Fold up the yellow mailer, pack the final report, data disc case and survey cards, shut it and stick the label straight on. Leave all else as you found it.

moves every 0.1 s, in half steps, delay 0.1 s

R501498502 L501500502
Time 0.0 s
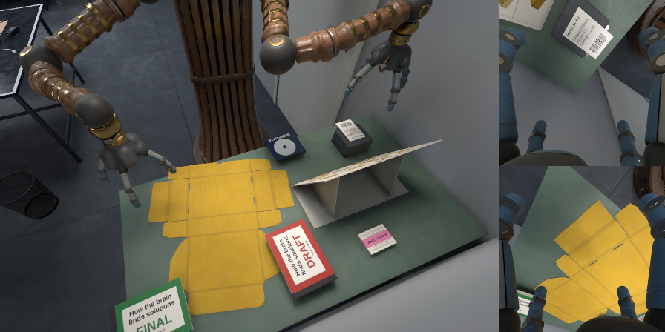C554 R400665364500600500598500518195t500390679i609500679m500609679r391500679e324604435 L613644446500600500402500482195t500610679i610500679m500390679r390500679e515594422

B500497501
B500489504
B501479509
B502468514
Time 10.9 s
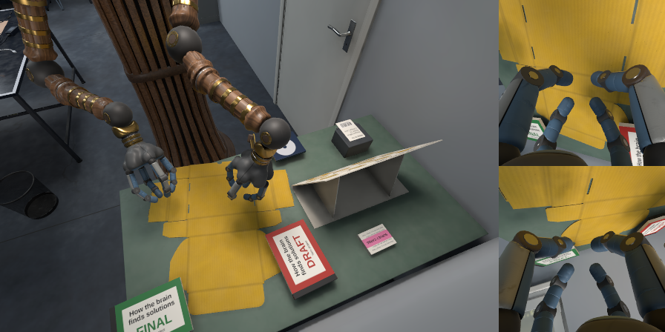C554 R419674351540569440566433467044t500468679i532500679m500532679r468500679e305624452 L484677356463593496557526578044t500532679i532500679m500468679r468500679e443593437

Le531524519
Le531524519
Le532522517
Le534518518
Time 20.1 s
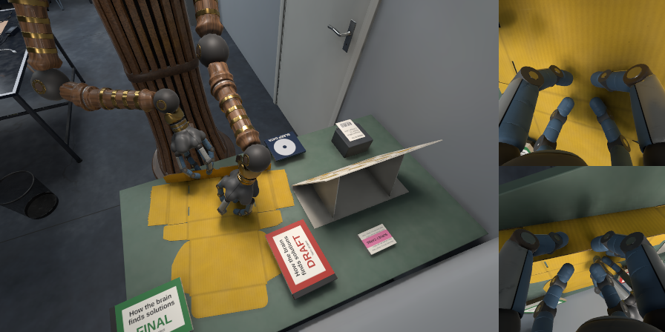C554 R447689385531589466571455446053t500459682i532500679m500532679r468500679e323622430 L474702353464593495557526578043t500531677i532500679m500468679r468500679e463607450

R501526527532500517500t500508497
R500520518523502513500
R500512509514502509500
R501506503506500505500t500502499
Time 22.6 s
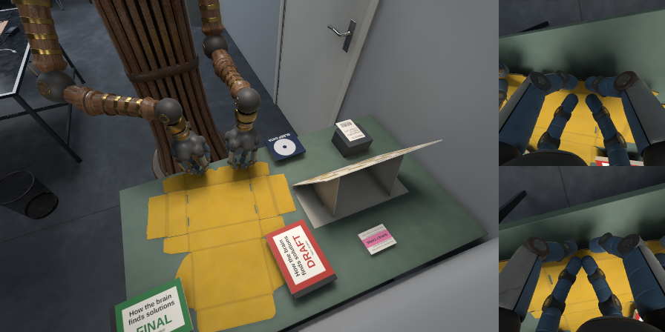C554 R441695391519598489579478443013t500478679i529500679m501510679r487500680e329621427 L480695398485597483554522581023t500521679i522500679m500478679r478500678e456632507

R436498523502486501500t500517491i475500487m499478484r527500484e435484496 L431496545500486500500t500501500
R436500523502484501500t500505500i495500500m499497499r506500499 L430500542500484500500t500499500
R435500521502484501500i501500503m496500502r502502501 L429502544499484502500t500499500
R435502521502484501500t500495502i502501503 L431500543499484502500t500499500
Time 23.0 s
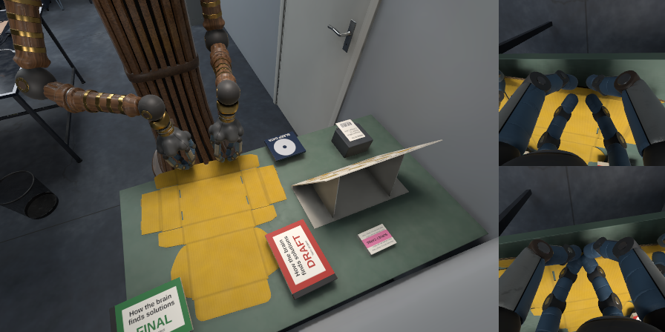C554 R427695396521597491585477453003t500485678i520499677m504507678r491499679e314618427 L465695408488598481545522587025t500523680i522500679m500478679r478500678e456633522

R442502521502486501500i497501501 L438500539499486502500
R449500518502488501500i496501500 L445500534502488501500
R460500515502490501500i496500500 L454500527502492501500
R473500511502494501500i495500500 L468500521499494502500
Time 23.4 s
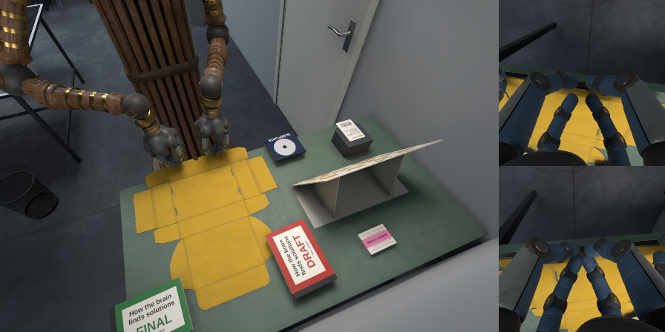C554 R415695400522597493590477462009t500480679i519500679m503509680r490500681e300612426 L452695415490598480535522591024t500522680i522500679m500478679r478500678e458633533

R486500507501496503500i495500500 L484500510
R496500503i494500499 L496498505
Ri493500499
Ri493501499
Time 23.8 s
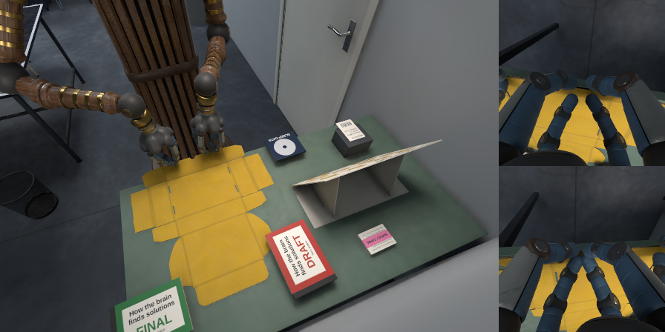C554 R412695401521598494591478464009t500480679i516499680m502509680r490499681e297610425 L448694417490597480533523592024t500522680i522500679m500478679r478500678e458632536

Ri492501499
Ri494501498 L501500503
Rt500505497i489501493m498488493r513501493
Rt500502500i495501497m499497498r504500498 L501502503
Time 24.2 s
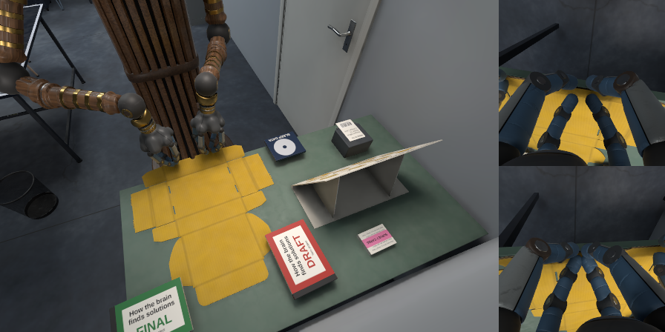C554 R413695401521598494591479464010t500480679i513499681m501510681r489499681e297610425 L449695417490597480533523592024t500522680i522500679m500478679r478500678e458632536

Rt500504501
Ri498502499m500498499
Rt500504501
Rt500506500
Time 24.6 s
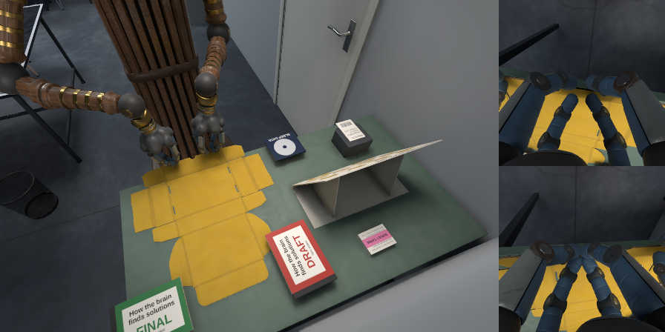C554 R413695401521598494591479464006t500484679i513498680m502510681r490499681e297610425 L449695417490597480533523592024t500522680i522500679m500478679r478500678e458632536

R494500508t500506499m499496498 L492498507
R483500518500498500500t500507499 L479498521500498500500
R470500526500496500500t500507498i495501498m498494497r506500497 L470500532500496500500e512496526
R463500531500494500500t500513493i481501489m498479488r521500488 L463498538500494500500
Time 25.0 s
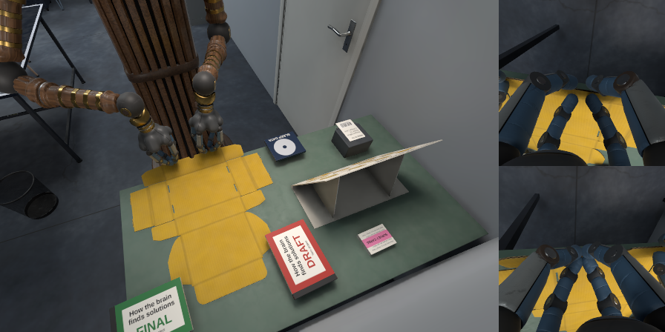C554 R410695403521598495591479465003t500488680i513499680m502511681r489501681e295610426 L446695420490597480532522592024t500522680i522500679m500478679r478500678e458632537

R468500531t500517489i474501484m498473483r527499483 L463498536
R474500523500496500500 L469500528500496500500
R484500515 L483502518
Rm499472486r528499486 L494500508
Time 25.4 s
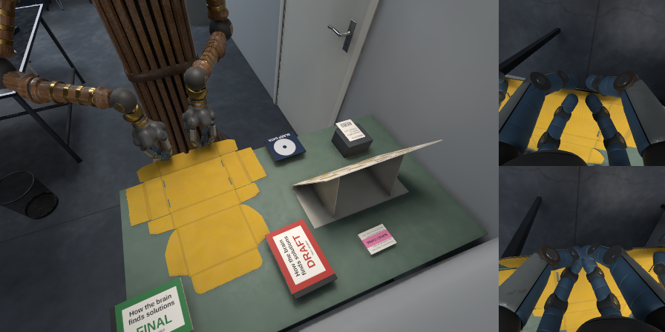C554 R403695409521598495592478468000t500490679i511499680m501510681r491501681e288606427 L439695427491597480529522593024t500522680i522500679m500478679r478500678e460631543

Lt500500499
R501500503t500517489i474501483m498470483r530499483
Rt500521486i470502479m498465476r534500477
Rt500524484i466502476m497461472r539500473
Rt500527481i462502471m497457467r543500468
